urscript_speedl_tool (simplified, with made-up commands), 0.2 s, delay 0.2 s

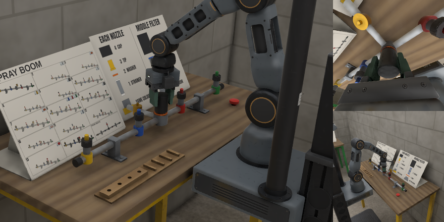R 20 689 1632, 0 100 0, 89 0 46, 43. Base. Camera 798, 2 41 91, 100 -5 0

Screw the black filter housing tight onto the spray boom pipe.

speedl(in_tool([0.002, 0.003, 0.001, 0.02, -0.03, 2.21]), a=5)
rq_move(164)
set_base([0.000, 0.000, 0.00])
